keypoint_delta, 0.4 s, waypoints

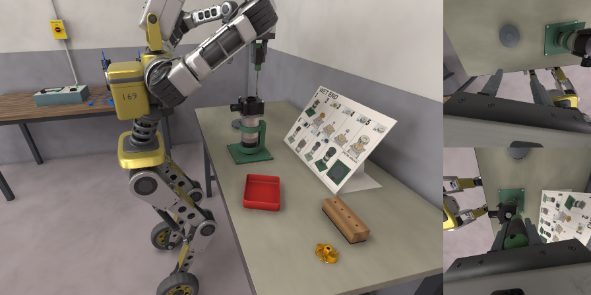R 141 165 992, 0 100 0, 92 0 39, 32. L 35 197 1194, 0 100 -1, -14 0 -99, 58. Base. Camera 565, -1 49 87, 100 2 0

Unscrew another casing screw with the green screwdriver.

R501504500533500479463500519 L501500500 B500500500
